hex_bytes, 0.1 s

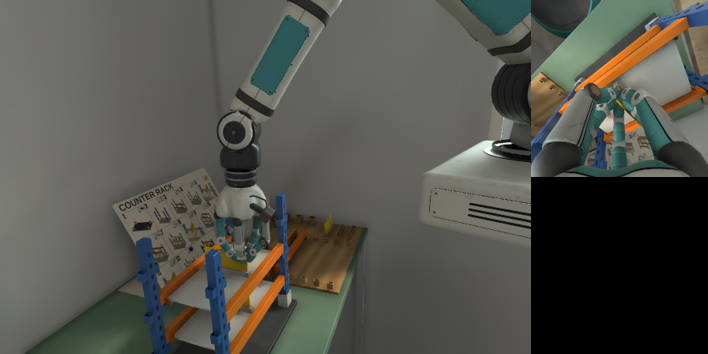R -61 329 616, -4 100 -2, -91 -3 41, 8, tips 0 -13 145, 8 -4 147, 7 8 146, -7 8 145, -8 -3 147. Base. Camera 1368, -1 26 96, 100 5 0

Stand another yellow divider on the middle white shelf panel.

800800800800800800FFF800800800800800800800800800800800800800800800800800800
